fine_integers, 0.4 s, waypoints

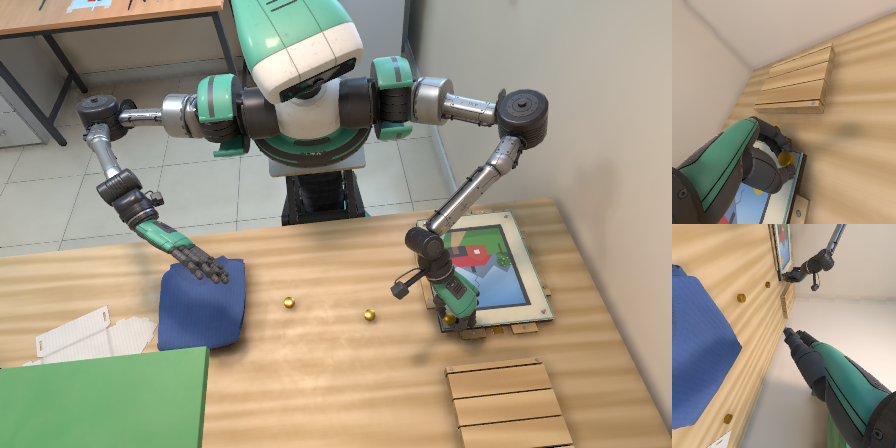R 497 -293 190, 76 -12 -64, 17 99 2, 30, tips 55 104 74, 27 144 97, 5 153 102, -18 145 97, -40 123 85. L 566 267 36, -1 0 -100, -73 -69 0, 15, tips 16 -32 123, 24 -63 125, 5 -62 124, -10 -43 55, -22 -42 51. Base. Camera 893 43 922, -57 -1 -82, 8 99 -6
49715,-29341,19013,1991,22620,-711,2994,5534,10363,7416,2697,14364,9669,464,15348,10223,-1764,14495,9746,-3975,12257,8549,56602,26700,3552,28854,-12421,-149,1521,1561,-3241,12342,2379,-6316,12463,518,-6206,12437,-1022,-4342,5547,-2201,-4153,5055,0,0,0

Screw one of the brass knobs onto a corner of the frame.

49722,-29258,18995,1967,22677,-713,2956,5487,10392,7427,2653,14380,9608,471,15347,10225,-1762,14342,9812,-3991,12341,8459,56602,26700,3352,21006,-23295,-172,55,1555,-5141,11627,2149,-5241,12056,603,-5321,12039,-1036,-4372,5529,-2149,-4136,5053,4,-9,-8
